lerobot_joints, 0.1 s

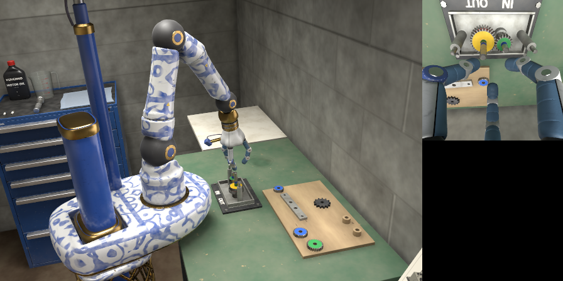R joints -21 10 -11 139 5 24 -36, 377 61 151, 13 3 -99, 73 68 11, 41, tips 0 -28 147, 25 14 147, -24 14 147. Torso joints 590. Base. Camera -353 -1115 891, 43 80 -42, 86 -50 -7
{"j1.pos": -21.3, "j2.pos": 9.5, "j3.pos": -11.0, "j4.pos": 139.1, "j5.pos": 4.6, "j6.pos": 24.1, "j7.pos": -36.1, "grip.pos": 29, "thumb_x.pos": 0.0, "thumb_y.pos": -28.4, "thumb_z.pos": 146.6, "index_x.pos": 24.6, "index_y.pos": 14.0, "index_z.pos": 146.7, "middle_x.pos": -24.4, "middle_y.pos": 14.0, "middle_z.pos": 146.9, "t1.pos": 590.3, "forward.pos": 0.0, "left.pos": 0.0, "turn_left.pos": 0.0}

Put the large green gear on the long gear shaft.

{"j1.pos": -14.0, "j2.pos": 7.9, "j3.pos": -13.1, "j4.pos": 140.4, "j5.pos": 5.0, "j6.pos": 23.2, "j7.pos": -46.5, "grip.pos": 33, "thumb_x.pos": 0.0, "thumb_y.pos": -32.4, "thumb_z.pos": 146.6, "index_x.pos": 28.6, "index_y.pos": 16.0, "index_z.pos": 146.7, "middle_x.pos": -28.4, "middle_y.pos": 16.0, "middle_z.pos": 146.9, "t1.pos": 590.2, "forward.pos": -0.1, "left.pos": 0.0, "turn_left.pos": 0.0}
